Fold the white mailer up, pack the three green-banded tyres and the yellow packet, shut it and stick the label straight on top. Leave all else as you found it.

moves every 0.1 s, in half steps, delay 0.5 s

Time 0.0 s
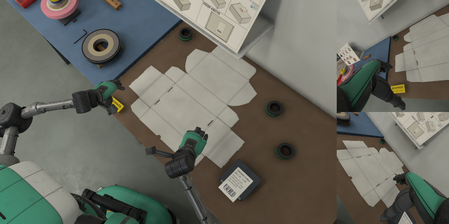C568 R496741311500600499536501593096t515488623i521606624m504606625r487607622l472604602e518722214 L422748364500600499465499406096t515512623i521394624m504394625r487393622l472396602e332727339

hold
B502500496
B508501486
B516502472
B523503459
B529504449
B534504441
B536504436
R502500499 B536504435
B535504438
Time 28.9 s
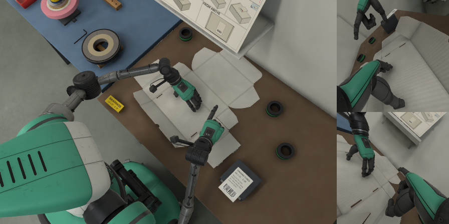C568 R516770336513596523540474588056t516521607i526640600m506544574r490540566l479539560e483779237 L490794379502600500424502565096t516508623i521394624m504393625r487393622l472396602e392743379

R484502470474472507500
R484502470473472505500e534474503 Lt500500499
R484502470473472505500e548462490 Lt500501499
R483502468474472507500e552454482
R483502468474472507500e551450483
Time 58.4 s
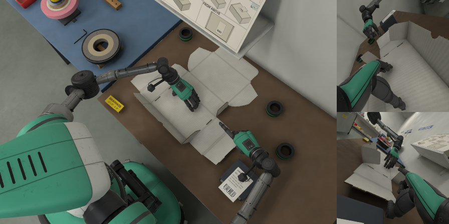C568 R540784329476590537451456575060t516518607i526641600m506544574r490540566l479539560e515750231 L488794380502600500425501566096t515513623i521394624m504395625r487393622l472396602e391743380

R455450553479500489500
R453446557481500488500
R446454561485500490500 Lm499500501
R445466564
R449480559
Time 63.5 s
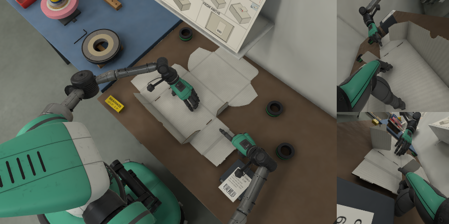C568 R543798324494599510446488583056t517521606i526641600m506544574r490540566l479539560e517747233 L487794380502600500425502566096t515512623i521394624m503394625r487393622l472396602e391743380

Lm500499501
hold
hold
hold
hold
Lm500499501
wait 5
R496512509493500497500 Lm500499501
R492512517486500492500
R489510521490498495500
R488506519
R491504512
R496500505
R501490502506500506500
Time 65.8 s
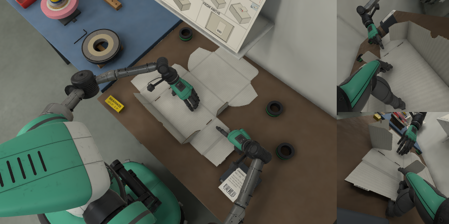C568 R540798327498600504445496583056t516521606i526641600m506544574r490540566l479539560e518746236 L488794380502600500425502566096t515512623i521394624m504393625r487393622l472396602e390743380

R495470508529500520500 Lt499500499
R491470512525500518500
R487470517519500512500 Lt500499500
R481472523511500507500 Lt500500501m499500502
R475470529501500502500
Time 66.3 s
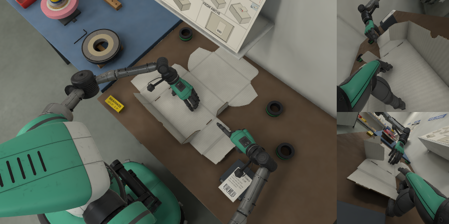C568 R539789329484595526447470579056t516521607i526641600m506544574r490540566l479539560e517747232 L488794380502600500425502566096t515512623i521394624m504393625r487393622l472396602e390742380

R472464535493500497500
R467454541485500490500
R459446548478500487500e521462527 Lm499499501
R453448557479500489500e521464539 Lt501501500
R449456562485500490500e513474548
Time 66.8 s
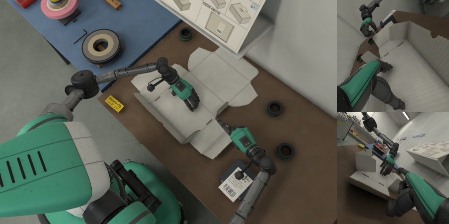C568 R535780333473587541452451573057t516520607i526641600m506544574r490540566l479539560e515750231 L488794380502600500425502566096t515512623i521394624m504394625r487393622l472396602e390742380

R445470564e504488549
R448478560 Lm499499502
R469492538
R492498514500502500500 Lm499499502
hold
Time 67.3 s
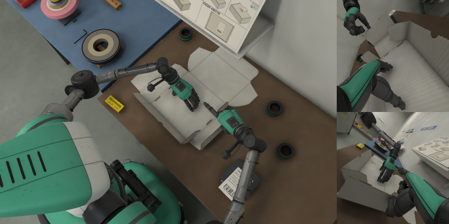C568 R524768345481594528448466579057t516520607i526641600m506544574r490540566l479539560e519744237 L488794380502600500425502566096t515512623i521394624m504394625r487393622l472396602e391742380

hold
hold
R532504469497500499500
R561502435493500497500
R572494421489500493500 Lt499500500m498499501
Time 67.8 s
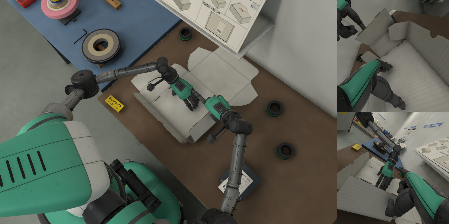C568 R515763355483595526448469580057t516520607i526641600m506544574r490540566l479539560e519742246 L488794380502600500425502566096t516513623i521394624m504394625r487393622l472396602e390742380

R561484430485498490500
R519472463480492486500
R473464493476486484500 L498520501m499498501
R445462510472482482500 L501488506503506510500
R440464513473484483500e507462547 L506458513505512509500
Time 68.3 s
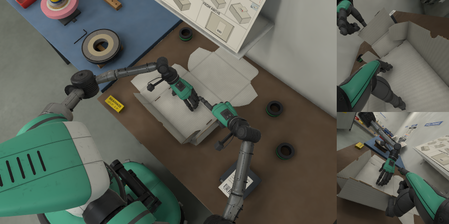C568 R523763346485596523448473581057t516520607i526641600m506544574r490540566l479539560e520741241 L487793380502600500425502566096t516513623i521394624m504394626r487393622l472396602e390742380

R463476508484490489500 L510456508m500501500
L501478502502504503500m501501499
Lm501501499
hold
hold
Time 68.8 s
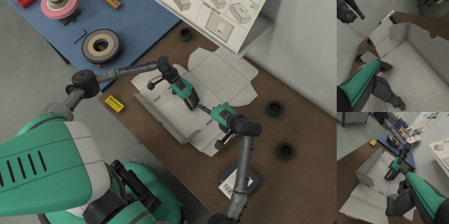C568 R521755339498600502437497577056t516521607i526641600m506544574r490540566l479539560e523734242 L488791381500600500427500569096t515513623i521394624m503392626r487393622l472396602e391742380

hold
R497498499
R495498499
hold
R498500501
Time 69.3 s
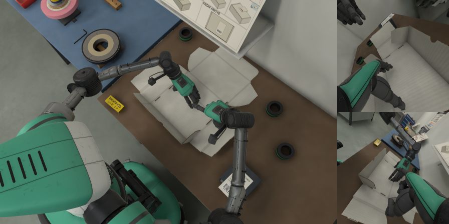C568 R518753339502600498435503576056t516521607i526641600m506544574r490540566l479539560e523730246 L488787382498600502430498571096t515512623i521394624m504393625r487393622l472396602e394739381

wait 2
Lm500501500
Li498500500m500514500r500507501l500501501
Li496500500m500540489r500533498l502518507
Li495500500m501556466r502561474l505549500
Lm502545453r502554453l507562474
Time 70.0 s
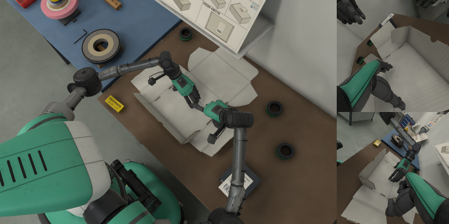C568 R517753339502600498435502576056t516521607i526641600m506544574r490540566l479539560e523730246 L488787382498600502429498571096t515512623i521394624m504393625r487393622l472396602e394739381

Li498500500m502521463r504530452l505543454
Lm501505482r502507473l503514462
Lm501501494r500501492l501500480
Lr500500495
R489504513t500495509i490464522 L493492516t500495501i499505501r500499496l501500496
R472516543t499484516i489457525 L478476548500498500500t500489502i499510502
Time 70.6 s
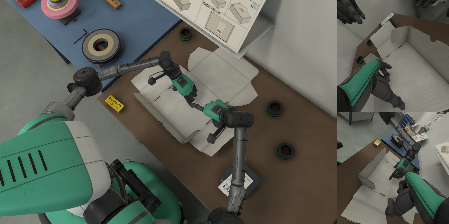C568 R517753339502600498435502576056t516521607i526641600m506544574r490540566l479539560e523730246 L488787382498600502429498571074t515513623i516395624m505451593r489454597l475446601e394739381

R459524567t499471515i492469518 L468474578499494498500t501488501i500511501
R452526576t499472507i498493504 L469492587498490497500t500489500i500513496
R452526576 L473506587498486497500t500490494i500511492
R454528575 L474512584496486498500t500489488i501512485
R459534567 L475514583498486497500t501489483i501511486
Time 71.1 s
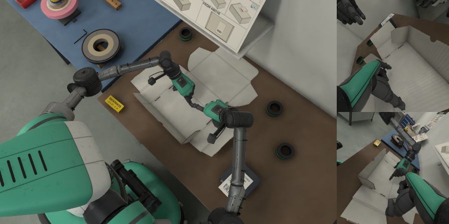C568 R517753340501600498435502576053t516520609i524634607m506544574r490540566l479539560e523730247 L488786383498600502430497571070t515511623i515396624m507456575r490460568l479461560e394738381

R465546554 L476514585498484497500t501491487i501510491
R471560541e483516529 L476514585498484497500i500503497
R479576527 L476514585498484497500t500496498i500503499
R488568514 L480512568498486497500t500496500
R494536506 L491504531t500497499i501503499m500500499r500500499
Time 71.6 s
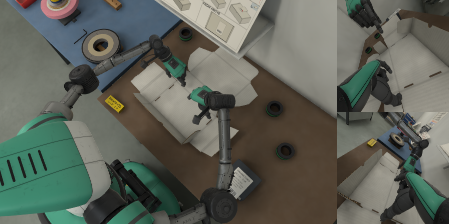C568 R504760359501600498435503576071t515488623i516605624m506544574r490540566l479539560e517733264 L480785405500600499423501564039t515492619i515417617m507456575r490460567l479461559e391736382

L499500505t500499500i500501500
R501500497 Lt500499500i500502500
R501500497500498500500 Lt500496499i500505499m500500498r500500498l500500498
Lt500501500i500499500m500500501r499500500l500500501
R500498500500500500500 Lt501500500r500500501l500500501
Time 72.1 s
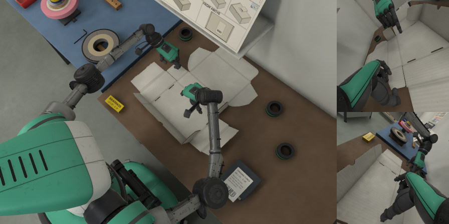C568 R497777369501600498435503576072t515488623i516605624m506544574r490540566l479539560e512738272 L473789427504600496415506552024t516481607i516427608m507456575r490460567l479461559e399733381

Lr500500501
hold
hold
L500498500
R500500500
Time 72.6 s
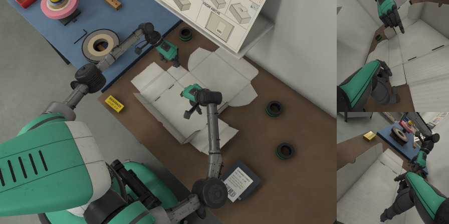C568 R497778369502600498434503575072t515488623i516605624m506544574r490540566l479539560e512738272 L473789427505600497414506551019t516478606i517431607m507456573r490460565l479461558e400732381

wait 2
Li503505502
Li503506503
Li503506503
Li502502503
Li502488503
Li502488503
Li501488503
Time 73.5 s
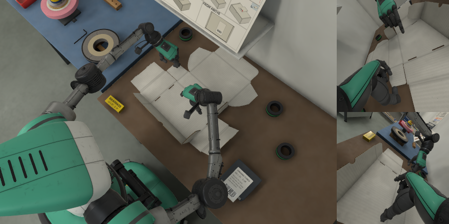C568 R497778369502600498434503575072t515488623i516605624m506544574r490540566l479539560e512738272 L473789427505600497414505551020t517479606i518430609m507456575r490460566l479461560e400732381

Li501487501
Li501487501
Li501487500
Li501487499
Li501487498
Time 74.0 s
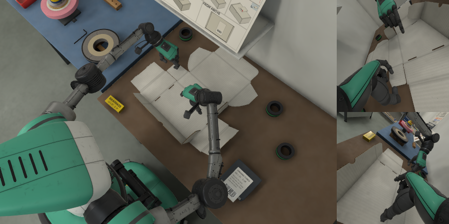C568 R497778369502600498434503575072t515488623i516605624m506544574r490540566l479539560e512738272 L473789427505600497414505551024t517479606i522422614m507456575r490460566l479461560e400732381

Li501487498
Rm500500504r500500501 Li501487497
Ri502500500m499503521r500498512l501498505 Li500489497
Ri504500500m498524542r499508537l501500525 Li500491498
Ri505501500m498548543r495543553l497523546 Li500494499
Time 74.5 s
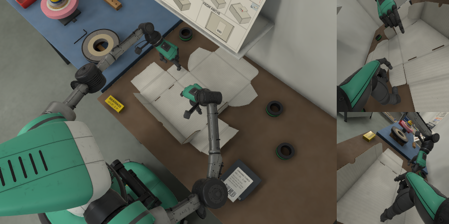C568 R497778369502600498434503575072t515488623i516605624m506544574r490540566l479539560e512738272 L473789427505600497414505551034t517479606i523402615m507456575r490460566l479461560e400732381

Rm499557527r498566540l491558539 Li500495499
Rr499549518l492559517 Li500495499
Rm500519501r501523501l497536498 Li500495499
Rr500511498l501514495 Li501496499
R500506500l501506497 L502500499500498500500i501496499
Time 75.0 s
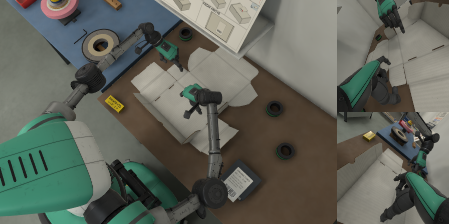C568 R497778369502600498434503575083t515488623i519605624m504566617r489549606l479540588e512738272 L473789427505600497414505551044t517479606i524383611m507456575r490460566l479461560e400732381

R501536502l500505497 L503512501497490495500i501496499
R502566503l499503498 L504526502495482491500i500496499
R502570503 L504534502495482491500i500496499e477520500
R502554503 L505532501499488494500i500496498
R500540500 L503532501i500496498
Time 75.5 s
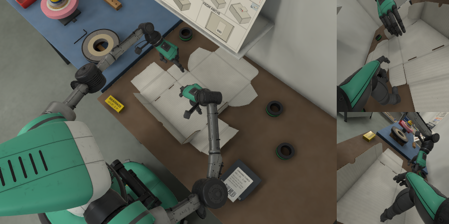C568 R497778369502600498434502575096t515488623i521606624m504606625r487604623l472600605e512738272 L473789427505600497414505551047t517479606i525377610m507456575r490460566l479461560e400732381

R499532498 L501532497i500496498
R501524497 L499518498499500498500i500496498
L500512500i501496497
R502520499 Li501496497
Li501496497
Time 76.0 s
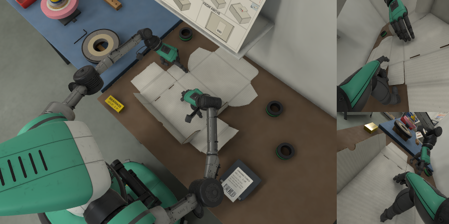C568 R498793370501600498434503575096t515488623i521606624m504606625r487607622l472601604e509743272 L474796428511599495409512540050t517479606i525370607m507456575r490460566l479461560e396736381

Rm500501502 L502512499501500502500i500497498
L506508491503500510500t500500501i500497498
L512506486507500515500
L514502484505500511500
L513500487
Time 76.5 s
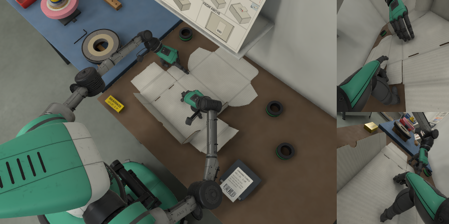C568 R498794370500600501434499575096t515488623i521606624m504606624r487607622l472601604e508745272 L474798427511599495409512540054t516479606i526363603m507456575r490460566l479461560e398737380

L509496492499502498500i500499499
Rt499501500 L507490496497502495500
Rm499503501 L507478496495500491500
L508466493494500487500
L509458492492500484500
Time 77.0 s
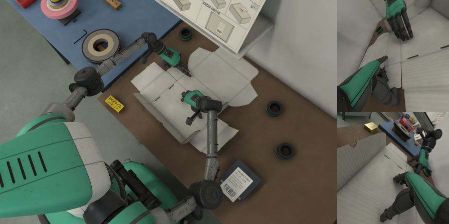C568 R498794370500600502434499575096t516487623i521606624m505606625r487607622l472601604e509745271 L476798425503600499408503540058t515481607i526359600m507456575r490460566l479461560e397737381

L513456487490500480500
Rm499503501 L520454479490500483500
L528454469492500486500
Rm499504501 L542458453
L555468441e503496501
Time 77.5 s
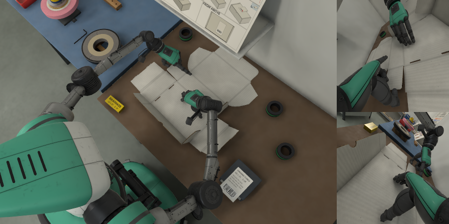C568 R498794370500600502434499575096t515488623i521606624m505605625r487607622l472601604e509745271 L477793424510599496409511540060t514482608i526358599m507456575r490460566l479461560e393737381

Rm499504501 L566490432e514500496
Rt501499500 L566506432499500498500
Rm498503501 L559530439
L549550449
L535562462
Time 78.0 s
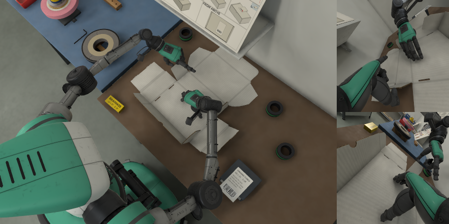C568 R498794370500600502434499575096t515488623i521606624m504606625r487607622l472601604e509745271 L484780416521597491411523539058t515480607i526358599m507456575r490460566l479461560e389738382

L525560476
L513538490
L504514500
hold
hold
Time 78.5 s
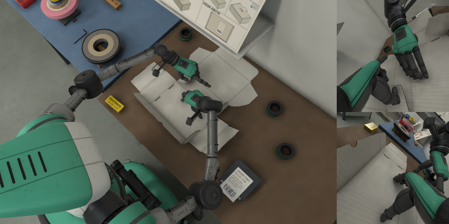C568 R498794370500600502434499575096t515487623i521606624m504606626r487607622l472601604e509745271 L500787399522597490411524539057t516479607i526358599m507456575r490460566l479461560e395741380

hold
hold
L501506506
hold
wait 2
Rm498504500 L489462516503500505500
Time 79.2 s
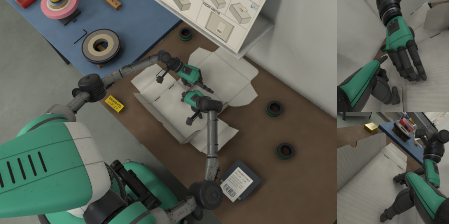C568 R498794370500600502434499575096t515487623i521606624m504606626r487607622l472601604e509745271 L502793397522597490411524539056t516479607i526358599m507456575r490460566l479461560e398744377

L475424529505500511500e483456527
L467412541507500515500e485444530
L459422544507500519500
L449434540509500523500
Rt500501500 L438444528510502524500
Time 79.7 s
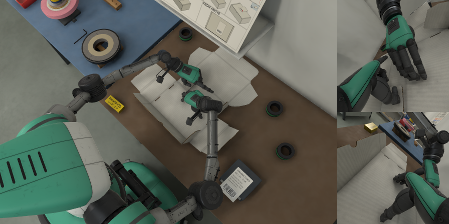C568 R498794370500600502434499575096t515487623i521606624m504606626r487607622l472601604e509745271 L501793397521597490411523539056t516479607i526358599m507456575r490460566l479461560e398744377

L422456510511502526500
L413464495511502526500
L407474486510500524500
Rm498503500 L406480484510498524500e429476510
L405490483507494524500e427478507
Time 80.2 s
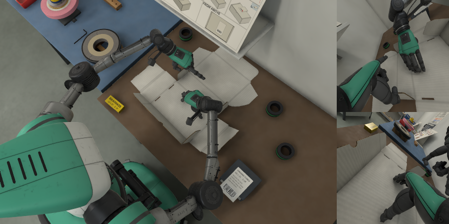C568 R498794370500600502434499575096t515487623i521606624m504607625r487607622l472601604e509745271 L489771407505600498409506540056t516479607i526358599m507456575r490460566l479461560e393732383

L404496481505492523500e428484501
L402504482505490523500e425488496
Rm498503501 L402506482505488520500
L401510480505488520500
L401508480504488521500
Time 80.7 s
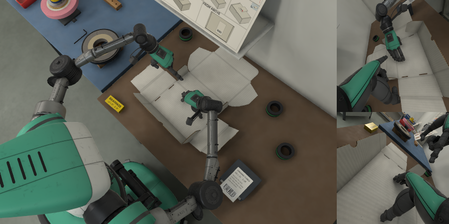C568 R498794370500600501434499575096t515488623i521606624m504607625r487607622l472601604e509745271 L464762404483598509410481539056t516479607i526358599m507456575r490460566l479461560e377725387

L402508482505488523500
Rm498503502 L404508481506490522500
L405510478505490520500
L407514474503490517500
L417526464502494511500
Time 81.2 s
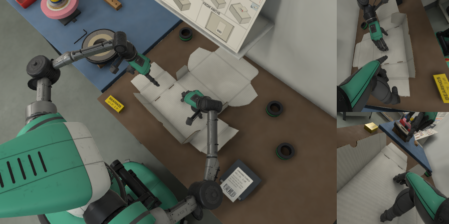C568 R498794370500600501434499575096t515488623i521606624m504606625r487607622l472601604e509745271 L437763398464593511412462528056t516479607i526358599m507456575r490460566l479461560e356721386

L433542454499498505500
L463568471
Rm498504500 L492582495
L503558505
L505522504
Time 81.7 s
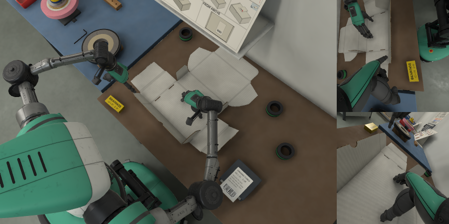C568 R498794370500600502434499575096t515488623i521606624m504606626r487607622l472602604e509745271 L411765391448585512417447518056t516479607i526358599m507456575r490460566l479461560e337716378

hold
Rm498504500
hold
hold
hold
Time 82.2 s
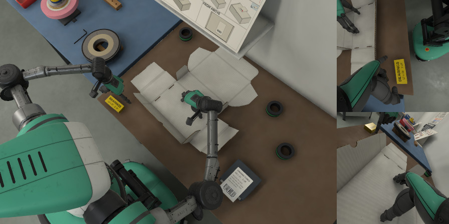C568 R498794370500600502434499575096t515488623i521606624m504606626r487607622l472602604e509745271 L404780386447584511418445518056t516479607i526358599m507456575r490460566l479461560e329715373

L500500504
hold
hold
L502502503
Rl500502499
hold
hold
Rm499503500
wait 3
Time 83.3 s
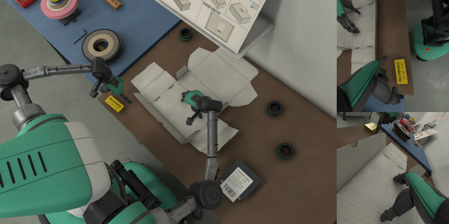C568 R498794370500600502434499575096t515488623i521606624m504607625r487607622l472603603e509745271 L404779386447584511418446518056t516479607i526358599m507456575r490460566l479461560e330715373

hold
Rm498503501
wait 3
Rm498503501
Rt500500499
L504500507
Rt500501500 L530494531
Rt500500501m499503502 L561490559
L581488568e580532543
L585486563i500499499e588522540
L592484536i500496495
Rm498503500 L597486502i499496495
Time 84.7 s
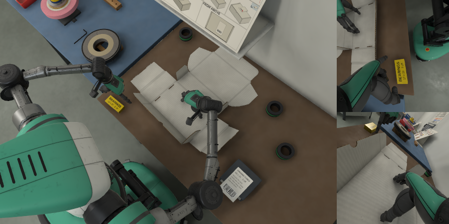C568 R498794370500600502434499575096t515488622i521606624m504606625r487607622l472604602e509745271 L404779386447584511418446518056t516479607i526358599m507456575r490460566l479461560e330715374

L588488463502500499500i498496495
L567494433i498496495
Rt500499500m498503500 L534504414i499496495
Rm498503500 L506514410i502496495
L496512439i505498497
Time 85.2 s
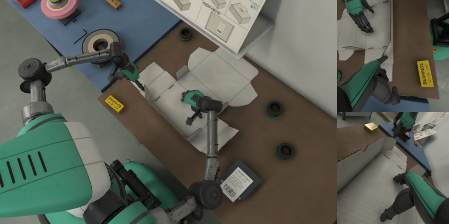C568 R498793370500600502434498575096t515488623i521606624m504606626r487607622l472604602e509745271 L424776400446584511418445518056t516479607i527358599m507456575r490460566l479461560e350722384

L496506479i507500500
Li507502502
Li505503503
Li500505506
Li495509510
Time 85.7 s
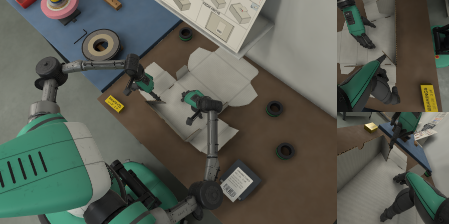C568 R498794370500600502434499575096t515488623i521606624m504607625r487607622l472604602e509745271 L438775382447584512418445517058t516479607i524353593m507456575r490460566l479461560e362726386

L500498507i490510511
L499474533i489511510
L495446561i492507505
L478432565i500498498
Rm498503501 L465430550i505492493
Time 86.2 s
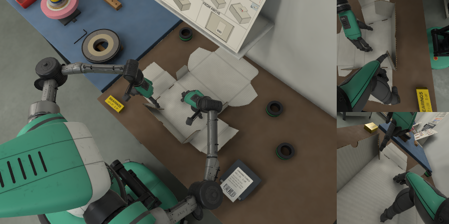C568 R498794370500600502434499575096t515487623i521606624m504607625r487607622l472604602e509745271 L438776379447584511418446517057t516479607i531356596m507456575r490460566l479461560e361726386

Rt500501500 L465452500i507492493
L475482447e476486496
L480510416
L478526410
L474548427
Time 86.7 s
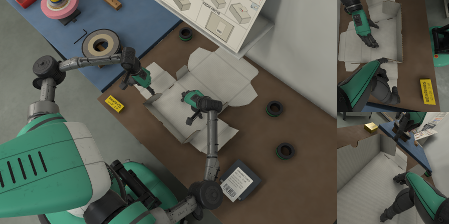C568 R498794370500600502434499575096t515487623i521606624m504607625r487607622l472604602e509745271 L436766389447584511418446518051t516479607i519368608m507456575r490460566l479461560e360723386

Rt500499500 L476566449
L499562487
L527546521
Rm499503501 L544520541
L549498545
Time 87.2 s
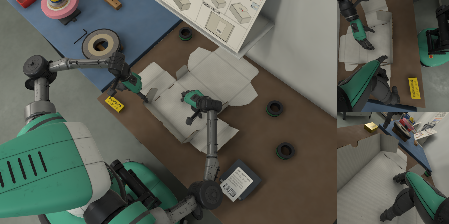C568 R498794370500600502434499575096t515488623i521606624m504607625r487607622l472604602e509745271 L428762375447584512418446517055t516479607i526360601m507456575r490460566l479461560e353720385

L540490539i500499499
L527492526
L506492506i499498498
L487488489i497497497
Rt500501500m500499501 L473472479i496496496e475480497
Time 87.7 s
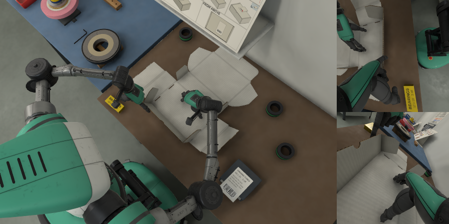C568 R498794370500600502434499575096t515487623i521606624m504606625r487607622l472604602e509745271 L430774373446584511418445518055t516479607i526360601m507456575r490460566l479461560e354724385

L469456477i496497497
Rm500498501 L478446495498502497500i500501501
L492448521495506491500i502502502
Rm500497501 L504474556492512484500i503502502
L510506585490518476500i501501501
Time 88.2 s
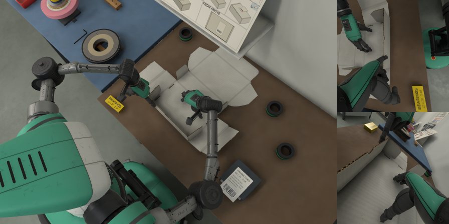C568 R498794370500600502434499575096t515487623i521606624m503609625r487607622l472604602e509745271 L434771377447584511418446518056t516479607i526359600m507456575r490460566l479461560e358725386

Rm501496502 L512526600488520472500i501501501
L513530602489520470500
Rt500501500m501495502 L515534598489520470500
Rm501495502 L515540594489520470500
Rt500502500 L517556586487520471500
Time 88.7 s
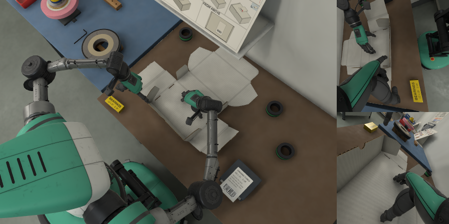C568 R498794370500600502434499575096t515487623i521606624m503609625r487607622l472604602e508745271 L430760379454588512415452523056t516479607i525359599m507456575r490460566l479461560e351719384

Rm501494502 L519572577486518473500
Rt501502500 L522582571484518474500e547536509
Rt501502500 L522586566484518474500
Rt501503501m501494503 L519580554488516477500
Rm501493503 L515572540492512484500
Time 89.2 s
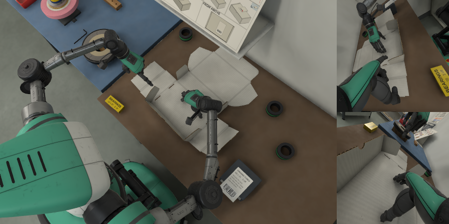C568 R498794371500600502434499575096t515488622i521606624m504609625r487607622l472604602e508745271 L434768405482598508412480543055t516479607i526359600m507456575r490460566l479461560e347722383

L510558520495506491500
Rt500501500 L505546504
Rm501493502 L501526502
Rm501492502 L501512502
Lt500501500
